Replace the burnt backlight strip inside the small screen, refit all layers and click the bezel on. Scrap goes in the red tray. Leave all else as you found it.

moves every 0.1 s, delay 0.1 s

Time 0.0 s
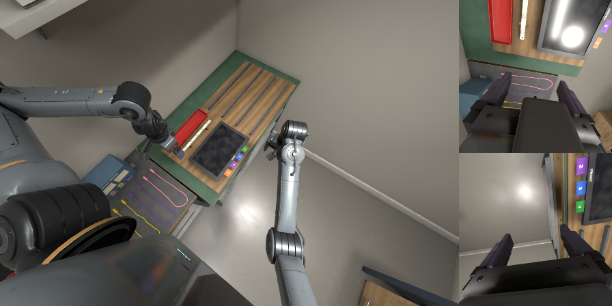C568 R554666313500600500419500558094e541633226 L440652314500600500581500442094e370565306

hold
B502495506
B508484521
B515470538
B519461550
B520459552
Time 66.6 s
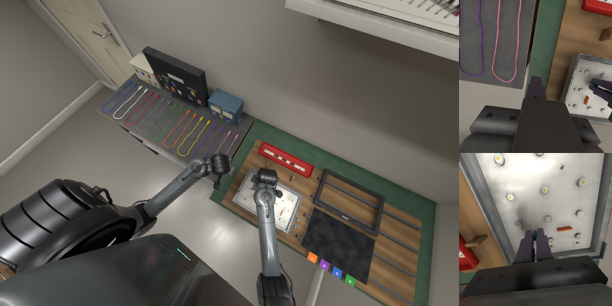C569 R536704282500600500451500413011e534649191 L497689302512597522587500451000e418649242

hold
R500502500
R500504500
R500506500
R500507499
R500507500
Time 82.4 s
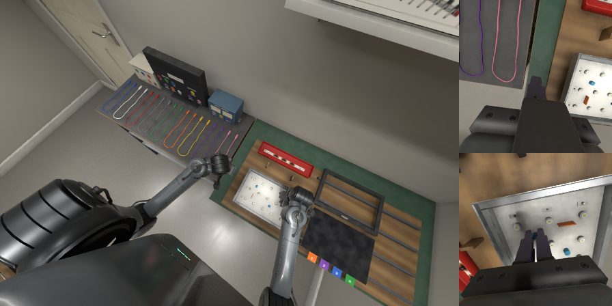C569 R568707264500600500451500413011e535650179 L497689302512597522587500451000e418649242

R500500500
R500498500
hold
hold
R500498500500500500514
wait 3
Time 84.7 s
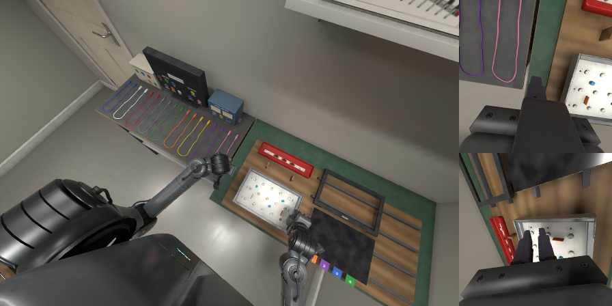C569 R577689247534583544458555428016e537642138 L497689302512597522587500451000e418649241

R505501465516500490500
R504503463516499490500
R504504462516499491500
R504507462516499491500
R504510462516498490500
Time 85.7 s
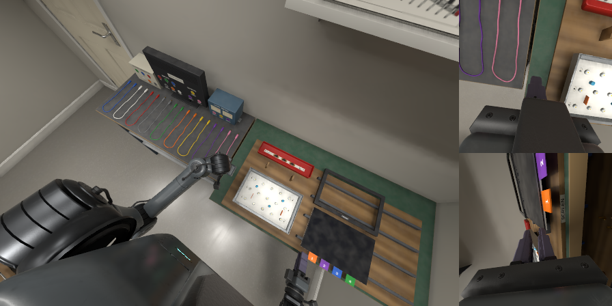C569 R583700205551528582488596475016e532616107 L497689302512597522587500451000e418649241

R516516476516497492500
R517513482513498493500
R515509489510498495500
R510505494506499498500
hold
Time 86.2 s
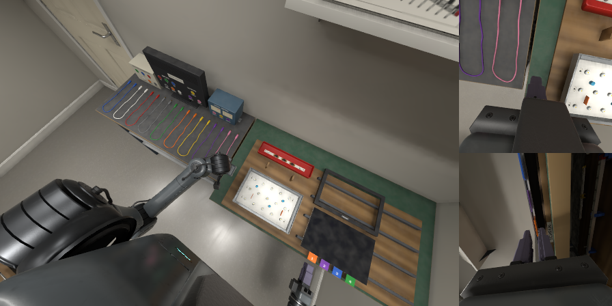C569 R590706195548502587499600498016e531628117 L497689302512597522587500451000e418649241

R500501499500500500500
hold
hold
R497500503
R493500505
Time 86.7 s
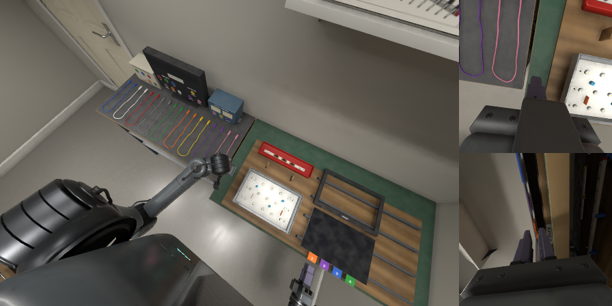C569 R591707194548500588500600500016e532629118 L497689302512597522587500451000e418649241

R491500505
R492500504500501500500
R496500502
hold
R500500500
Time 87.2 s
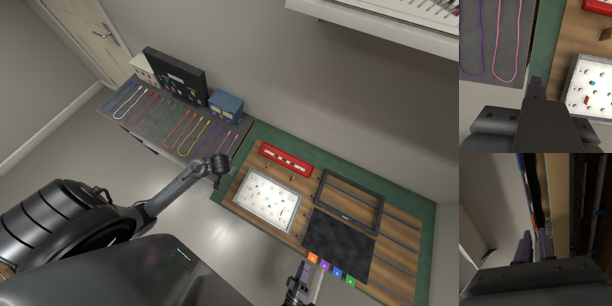C569 R588707197549500587500600500016e530629119 L497689302512597522587500451000e418649241

hold
R500500501
R504500506
R507500512501499499500
R508500515
R507500514500500500500
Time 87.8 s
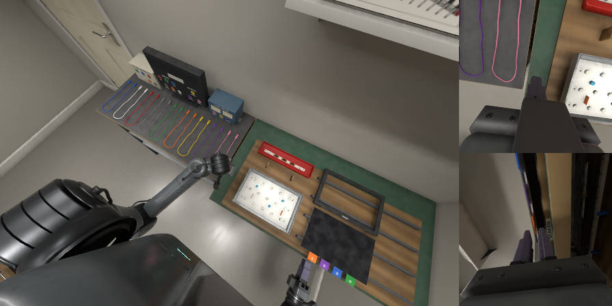C569 R589707199549499587500600500016e531630120 L497689302512597522587500451000e418649241

R506500511
R506500510
R504500507
hold
hold
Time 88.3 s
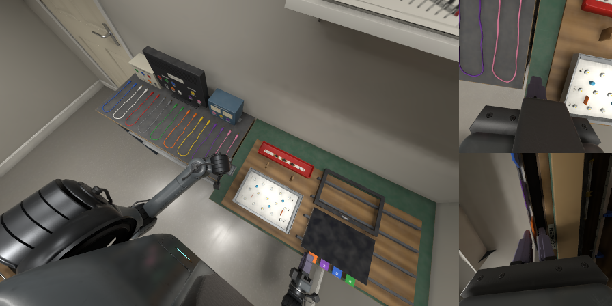C569 R593707205549499587501600500016e533632122 L497689303512597522587500451000e418649241

R500500500500500500484
hold
hold
hold
hold
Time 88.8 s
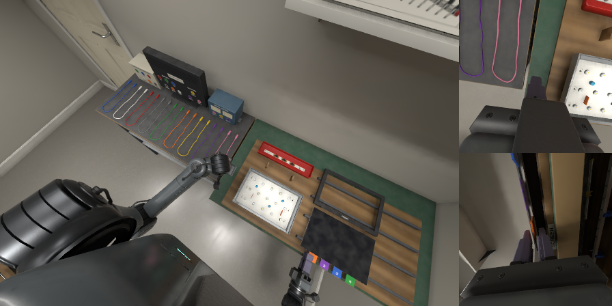C569 R593707205548500587500600500016e533632122 L497689302512597522587500451000e418649241

hold
hold
hold
R500493500501500499500
R500486500502500498500
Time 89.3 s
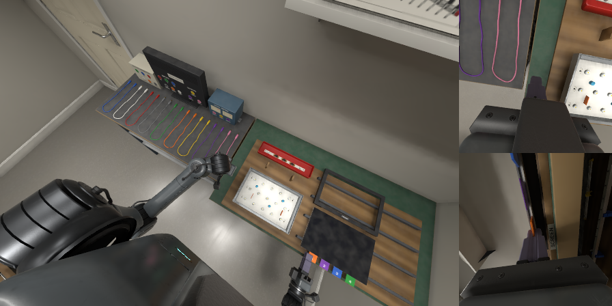C569 R592707205549500587500600500002e533632122 L497689302512597522587500451000e418649241

R501476500502500496500
R499469502
R486471510503500495500
R470477520
R460486527e482501502
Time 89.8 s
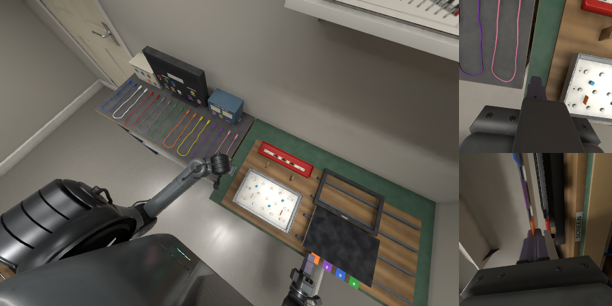C569 R588695208549499587501600501002e532626115 L497689302512597522587500451000e418649241

R458494528e481506508
R457498528e482508511
R457497529e483509513
R457498529e483509514
R457498528e482510515
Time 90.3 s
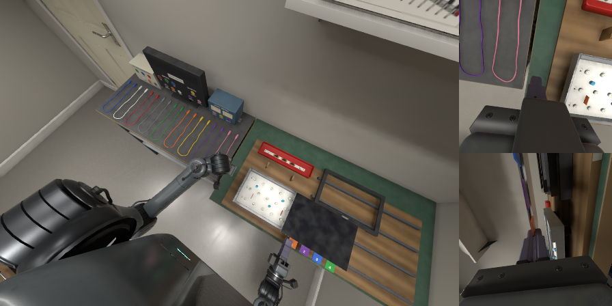C569 R564693223549498587501600502003e522627118 L497689302512597522587500451000e418649241

R457498528e482510517
R457498529e482510518
R457498529501499497500e481509520
R457498529
R457498528
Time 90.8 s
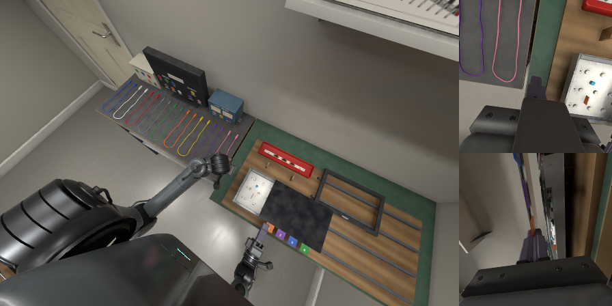C569 R540693239549498587501600501003e511631126 L497689302512597522587500451000e418649241

R457498528
R460499527
R465502524
R478509515
R491515506
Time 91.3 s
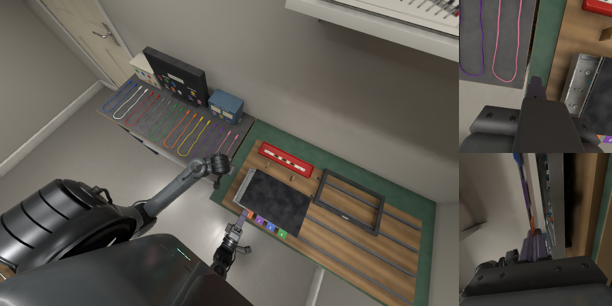C569 R518694253549498587501600502003e500635139 L497689302512597522587500451000e418649242

R499511501
hold
hold
hold
R501498500502500496500
R500498500502500495500
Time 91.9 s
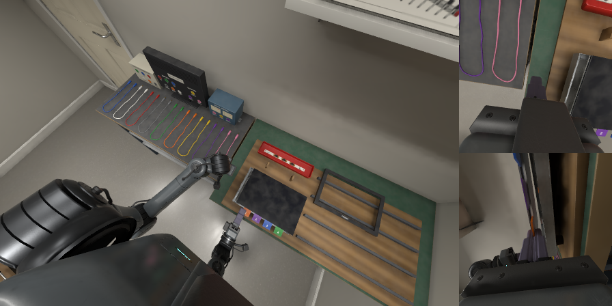C569 R517698253548498587501600501003e499636143 L497689302512597522587500451000e418649242

R498499502
R495499504502500496500
R494500504
R494501504
R495501503
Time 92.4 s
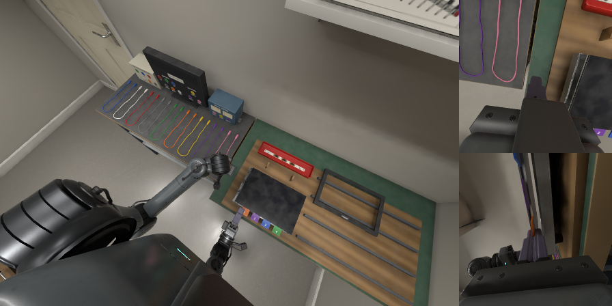C569 R515699254548496587503600503003e498637146 L497689302512597522587500451000e418649242

R496502503
R499503502
R501504500
R501504500500500498500
R500504500499500500500
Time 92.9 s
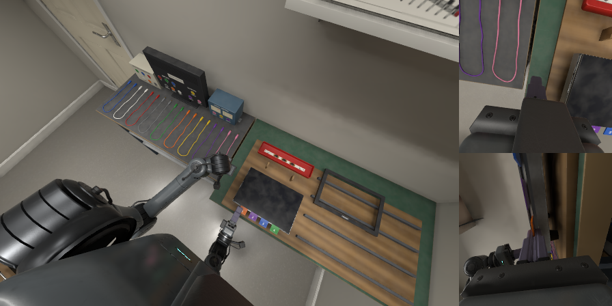C569 R513701255548496587503600502003e497638149 L497689302512597522587500451000e418649242

R500502500
hold
hold
R500500501500500501516
hold
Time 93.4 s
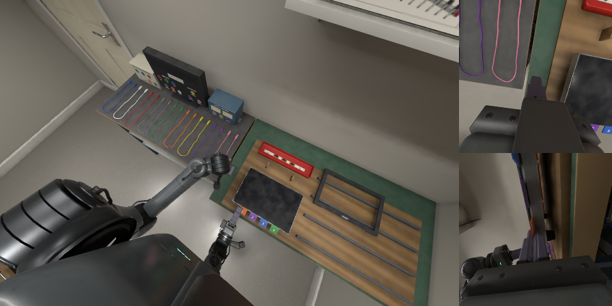C569 R513703255548499587502600501002e497638149 L497689302512597522587500451000e418649242

hold
hold
R500500500
R500500499500500500500
R497500494
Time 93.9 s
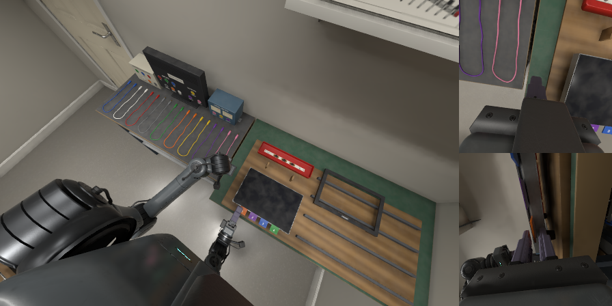C569 R513703255548499587501600501018e497638149 L497689302512597522587500451000e418649242

R492500485
R496495477497500501517
R508485471493501503500
R523478470489502505500
R533476475486503507500
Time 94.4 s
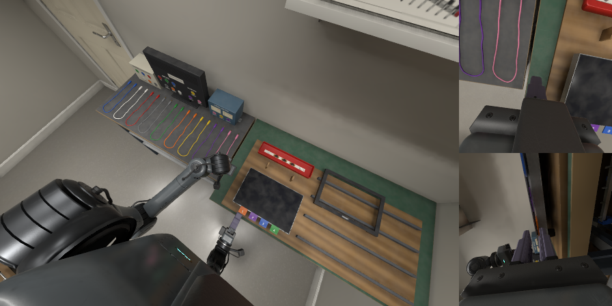C569 R513700246549505587499600495018e497633138 L497689302512597522587500451000e418649241

R541479483485503507500e513478461
R547483489484502507500e515484471
R550488494484502507500e517491481
R552493497484502507500e517498490
R552495499483502507500
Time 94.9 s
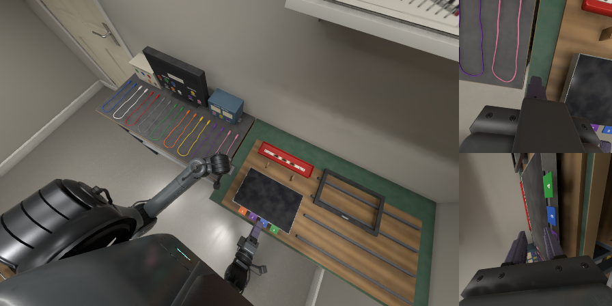C569 R536690237550536579485593467035e506623119 L497689302512597522587500451000e418649241

R552495499483502507500
R552495498483502507500
R552496498483502507500
R551497498483502507500
R551499499483502507500
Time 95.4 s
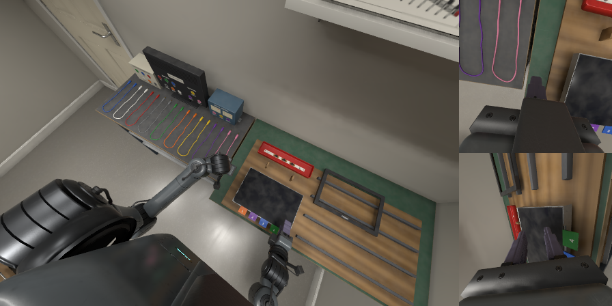C569 R565687237546565561473575440035e518629120 L497689302512597522587500451000e418649242

R551503501483501507500
R552507502482501506500e529524534
R552508502483501506500e509528548
R551509502485501506500e496529562
R551509499487501507500
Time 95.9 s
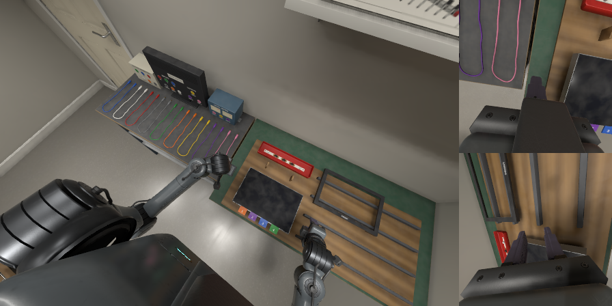C569 R594689238538585535464549421035e532642138 L497689302512597522587500451000e418649242

R550508498489501508500
R550506496491500509500
R551504495493500509500
R550504495494501509500
R551503494493501509500
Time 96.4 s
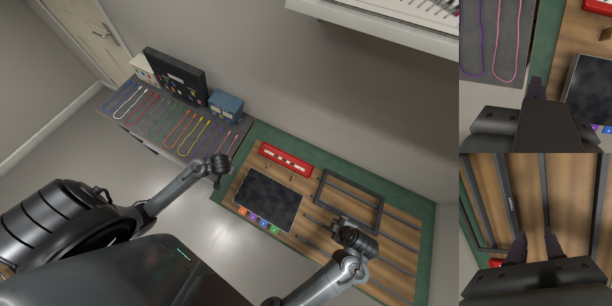C569 R619693237526595518458528414035e537650176 L497689302512597522587500451000e418649242

R551503494493501508500
R552503494494501508500
R550503494494501509500
R547502496494501508500
R537506496495501506500
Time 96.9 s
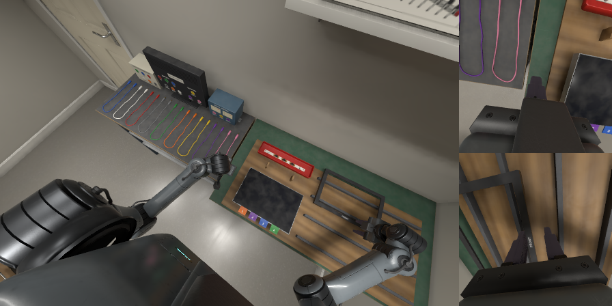C569 R647695234509599507453510412035e567642191 L497689302512597522587500451000e418649241

R522513496497501504500
R509514498
hold
R500502500
hold
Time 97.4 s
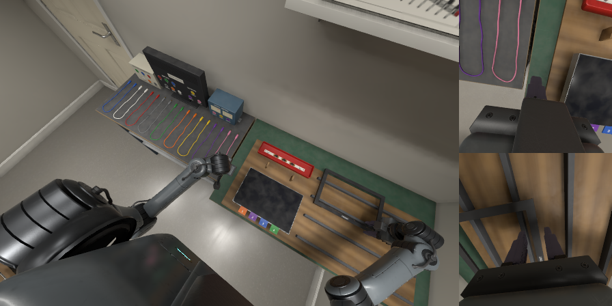C569 R662699233500600500452500412035e582632193 L497689302512597522587500451000e418649241

hold
R500506501499500500500
R500512501
R501512500
R501510499
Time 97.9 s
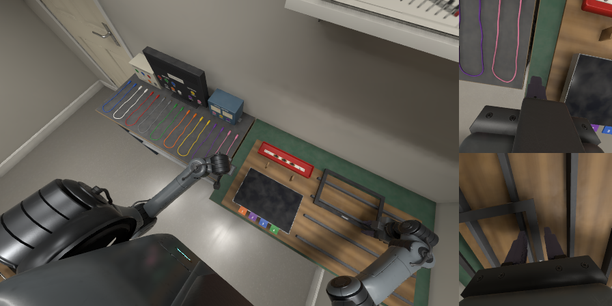C569 R662703233500600499452500412035e583632193 L497689302512597522587500451000e418649241

R500506500
hold
hold
R500500500500500501465
hold
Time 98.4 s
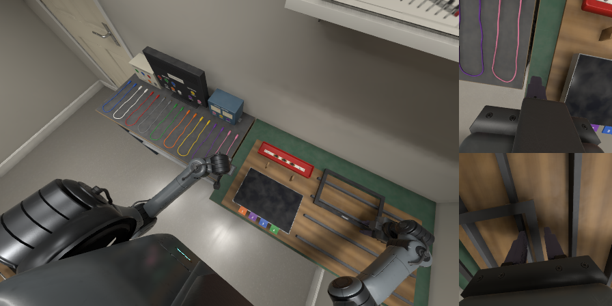C569 R662705233500600499452500412035e584631193 L497689302512597522587500451000e418649241

hold
hold
hold
hold
hold
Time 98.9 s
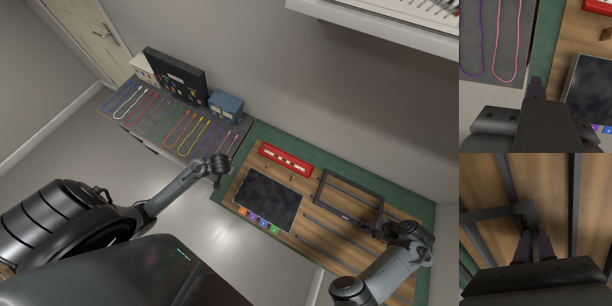C569 R662705233500600499452499412017e584631193 L497689302512597522587500451000e418649241

hold
R500491500
R499482500
R494473501
R485469501
R469478501
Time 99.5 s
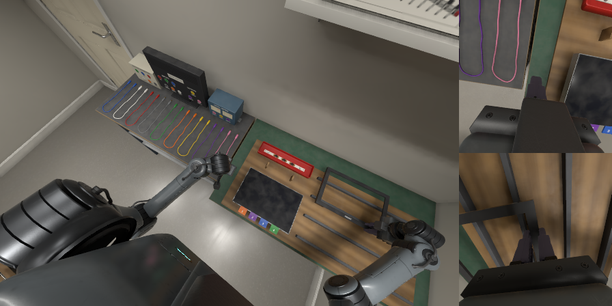C569 R660696233500600499452500412017e581633194 L497689302512597522587500451000e418649241

R455491500
R447499500
R447500501
R448500502e453517491
R448500502e454514488
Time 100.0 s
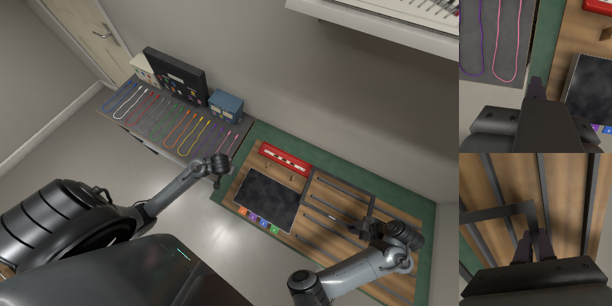C569 R635691233500600499452500412017e559644193 L497689302512597522587500451000e418649241

R447501501e456510489
R448500501e457507489
R449500501e459505487
R449500501e461503484
R449499501e463500482
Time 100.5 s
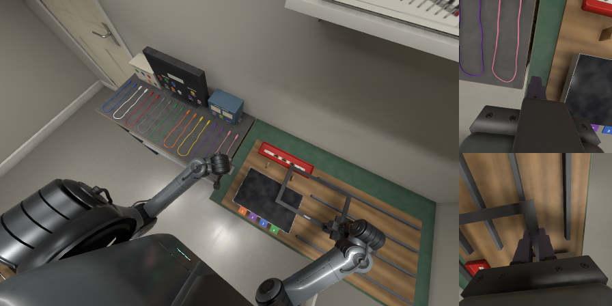C569 R609691234500600499452499412017e535650185 L497689302512597522587500451000e418649241

R448499502e465498480
R448500502e468497478
R449500501e472496475
R449499501e476494474
R450500501e481493472
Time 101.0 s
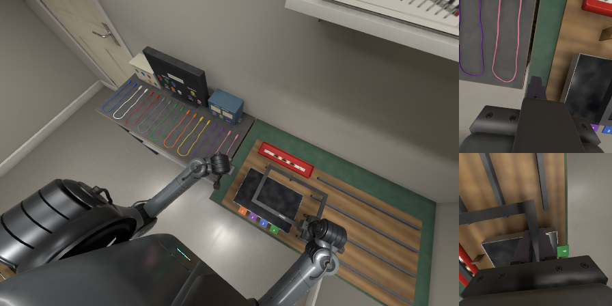C569 R577691234500600499452499413017e518649172 L497689302512597522587500451000e418649241

R453502501e488494473
R459505501e494495475
R474511501e500497482
R489516501e504499490
R498512501e502499496
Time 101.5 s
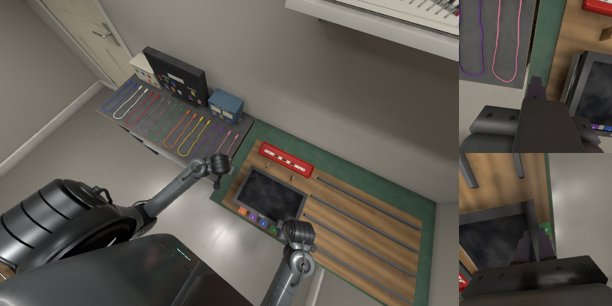C569 R557693234500600499452499412017e514646157 L497689302512597522587500451000e418649241

R500504500e500499499
Re499500500
hold
R501500500 L502500500
R500503500 L509500500
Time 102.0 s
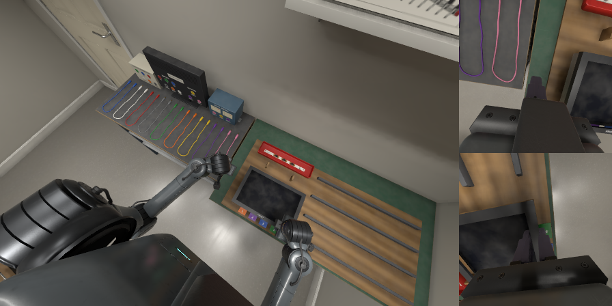C569 R556696234500600499452499412017e514646156 L497689302512597522587500451000e418649241

R500505500 L519500499
R500505500 L531499499
R500505500501500500500 L540499499
R500506500 L545499498
R500506500 L547500497
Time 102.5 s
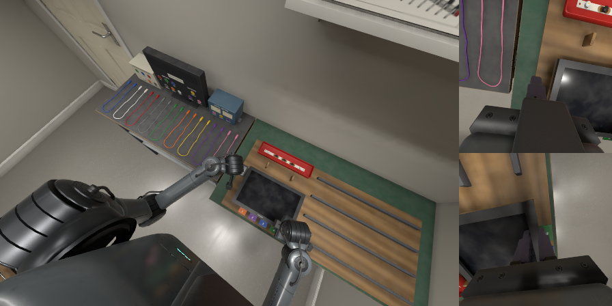C569 R556699234500600500451500413017e515646155 L512689302512597522587500451000e425650250

R500503500 L548500498
R500501500 L547500498
L544502498
L537505498
L524511498
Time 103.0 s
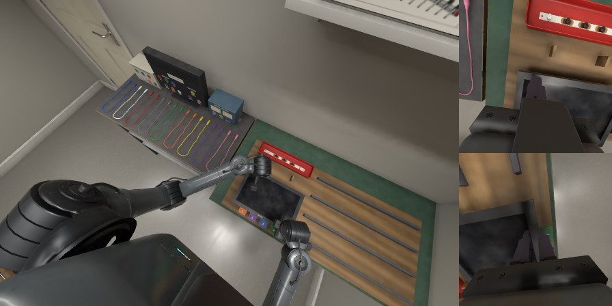C569 R556700234499600500452499413017e515646155 L535689301512597522587501451000e444648263

L511515499
L502510500
hold
hold
L500504500
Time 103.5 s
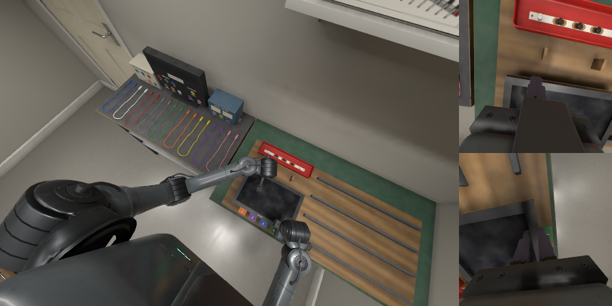C569 R556700234499600500451499413017e515646155 L542694301512597522587500451000e449646267

L500508500
L500509500
L499509500
R500502500 L500508500
R500505500 L500507500
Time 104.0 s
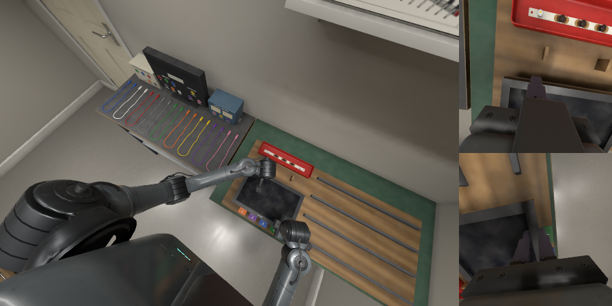C569 R556700234500600500451499413017e515646155 L542698301512597522587500451000e449646268

R500507500 L500507500
R500508499 L499509499
R500508500
hold
R500505500 L499506500
R500503500 L499503500
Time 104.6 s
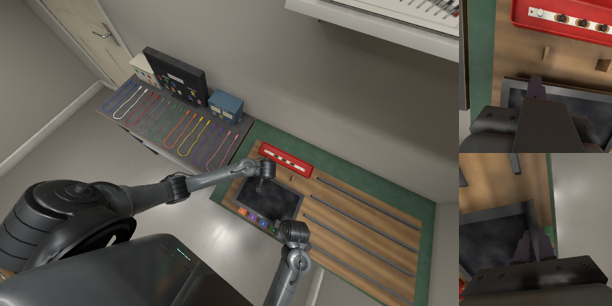C569 R556701234500600500451500413017e516646155 L542699301512597522587500451000e449646269

R500501500 L499500500
R500500500 L499497500
R500499500 L499495500
L500494500
R500498500
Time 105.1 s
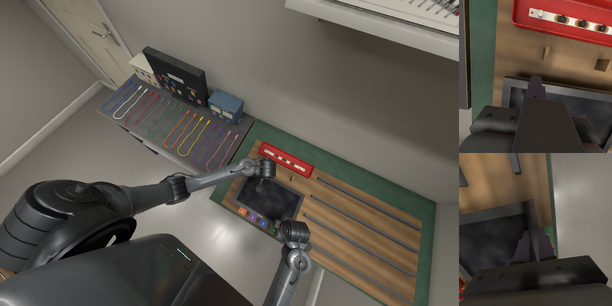C569 R556700234500600500451500413017e516646155 L542697301512597522587500451000e449646268

hold
hold
R500499500500500500518
hold
hold
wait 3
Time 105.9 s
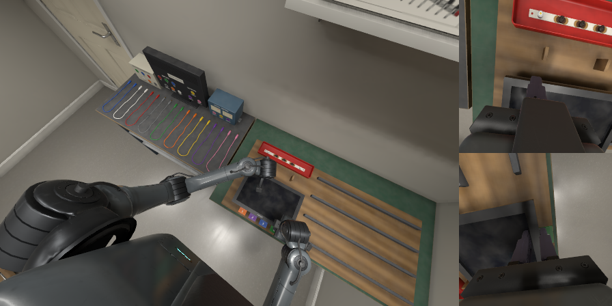C569 R556700234500600500451500413020e516646155 L542697301512597522587500451000e449646268

hold
hold
hold
Re506500495
Re511500491
Re512499491
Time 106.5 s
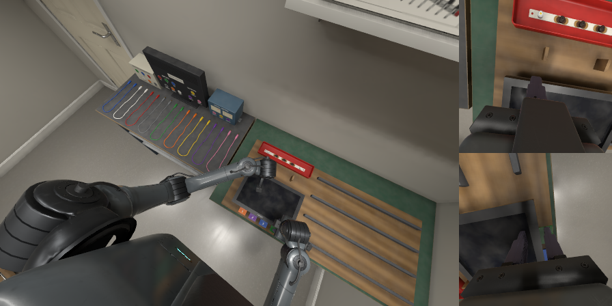C569 R556700234500600500451500413035e517646154 L542697301512597522587500451000e449646268

Re512499493
Re512500494
R500494500 L500495500500500500535
R500483500 L500485500
R505473498501500499500 L496476500
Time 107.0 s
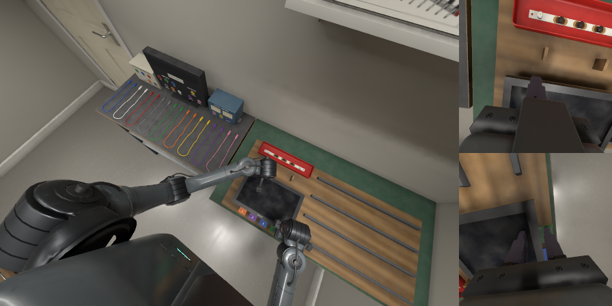C569 R556699234500600500451500413035e522646150 L542696301512597522587500451000e449646268

R516466496504500498500 L487469502
R527468493507500496500e490498500 L474472504
R537476492509500495500 L461484506e480508477
R538484491509500495500 L454492507
R529489493507500495500 L455494508
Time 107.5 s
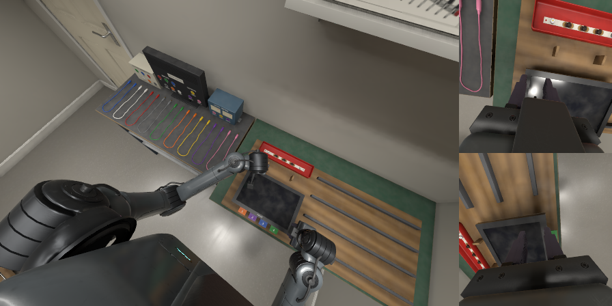C569 R570683231506599512452513413035e517645151 L529682303513597522587500451035e444648259

R518494495505500496500 L462495507
R509498498 L473497504
L483498502
hold
L499500500
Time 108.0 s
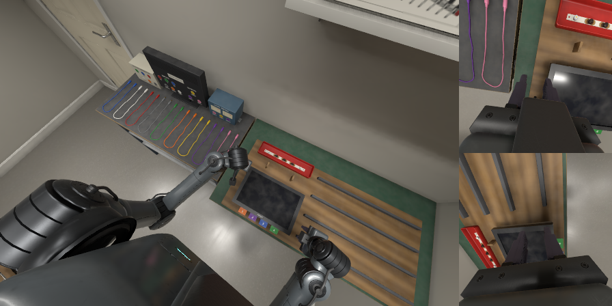C569 R577680229510598518452520414035e509645156 L513680305512597522587500451035e434650248

hold
hold
hold
hold
hold
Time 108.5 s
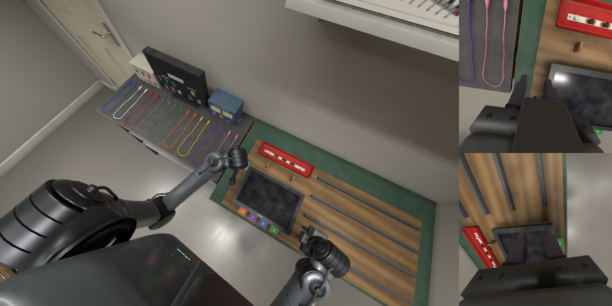C569 R576680229510598518453520414035e510645156 L513680305512597522587500451035e434650248

hold
hold
hold
hold
hold
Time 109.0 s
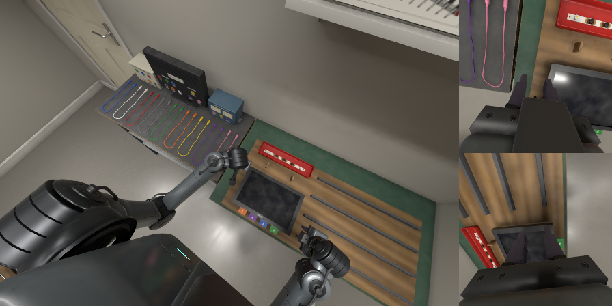C569 R576680229510598518452520414035e510645156 L513680305512597522587500451035e434650248

done
